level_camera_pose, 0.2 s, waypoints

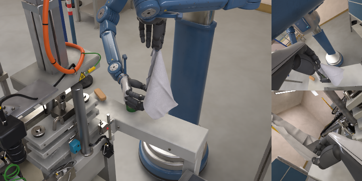R 72 949 1125, 92 9 -38, -39 0 -92, 16, tips 21 48 176, 30 85 178, 6 86 178, -18 85 173, -39 88 155. L 83 642 1077, 2 100 3, -23 4 -97, 0, tips 23 -63 174, 29 -80 178, 6 -75 177, -18 -72 173, -40 -75 155. Camera 1087, 0 63 78, 100 1 0
R518737531592509462461500408016t500500500i500500500m500500500r500500500l500500500 L521661519502600503477504403000t500500500i500500500m500500500r500500500l500500500

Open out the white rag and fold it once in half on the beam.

R518737531592509461461500408004t502512496i500494498m500496498 Lt502474488i499520493m501508496r500499500
